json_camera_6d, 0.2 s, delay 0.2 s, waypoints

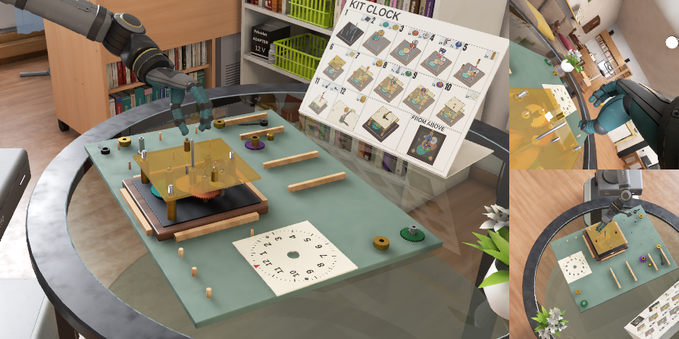R -104 -74 1095, 23 97 7, 73 -13 -67, 37, tips 13 15 104, 20 65 105, 5 65 105. Base. Camera 649, 3 -87 -49
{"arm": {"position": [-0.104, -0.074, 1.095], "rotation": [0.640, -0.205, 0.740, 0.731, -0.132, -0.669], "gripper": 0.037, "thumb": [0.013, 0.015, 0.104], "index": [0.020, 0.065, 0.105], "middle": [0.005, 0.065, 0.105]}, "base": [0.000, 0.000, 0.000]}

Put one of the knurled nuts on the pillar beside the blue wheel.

{"arm": {"position": [-0.095, -0.099, 1.196], "rotation": [0.588, -0.262, 0.765, 0.790, -0.014, -0.612], "gripper": 0.038, "thumb": [0.013, 0.014, 0.104], "index": [0.020, 0.065, 0.105], "middle": [0.005, 0.065, 0.105]}, "base": [0.000, 0.000, 0.000]}
